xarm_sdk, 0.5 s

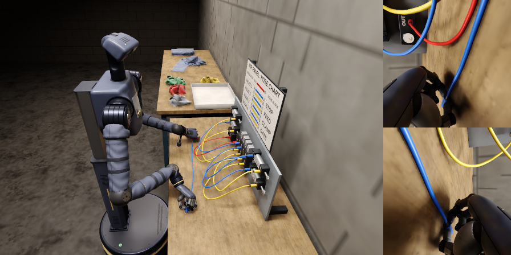R 362 -339 2, -18 -66 -73, 96 -28 1, 1, tips 17 36 106, 19 60 108, 6 43 69, -9 40 62, -21 40 55. L 448 312 2, 10 67 -73, -99 13 -1, 2, tips 17 -35 106, 18 -59 108, 7 -43 67, -10 -40 59, -21 -40 54. Base. Camera 320 -1067 989, 7 84 -54, 100 -7 1
right.set_servo_cartesian([361.9, -339.3, 2.0, 179.2, 42.9, 73.1])
right.set_gripper_position(8)
right.move_thumb(16.9, 35.8, 105.5)
right.move_index(19.1, 60.1, 107.9)
right.move_middle(6.2, 43.3, 68.8)
right.move_ring(-9.5, 40.3, 61.6)
right.move_little(-20.6, 39.9, 55.2)
left.set_servo_cartesian([447.7, 312.3, 1.5, -179.5, 42.8, -97.3])
left.set_gripper_position(15)
left.move_thumb(17.3, -34.7, 106.1)
left.move_index(18.2, -59.3, 107.7)
left.move_middle(6.6, -43.5, 66.9)
left.move_ring(-9.6, -40.4, 59.4)
left.move_little(-21.2, -40.0, 53.9)
base.move(0.0, 0.0, 0.0)

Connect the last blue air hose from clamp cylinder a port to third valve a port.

right.set_servo_cartesian([361.5, -335.4, 27.8, 179.9, 43.0, 73.7])
right.set_gripper_position(0)
right.move_thumb(19.1, 46.4, 100.3)
right.move_index(21.1, 47.7, 101.0)
right.move_middle(6.3, 43.4, 63.1)
right.move_ring(-10.4, 41.1, 57.0)
right.move_little(-21.0, 40.8, 51.3)
left.set_servo_cartesian([446.0, 308.9, 28.3, -179.9, 42.9, -97.5])
left.set_gripper_position(0)
left.move_thumb(18.9, -46.6, 99.5)
left.move_index(21.2, -47.0, 100.8)
left.move_middle(6.6, -44.5, 62.2)
left.move_ring(-10.6, -42.2, 55.9)
left.move_little(-21.3, -41.2, 51.5)
base.move(0.2, 0.0, 0.0)
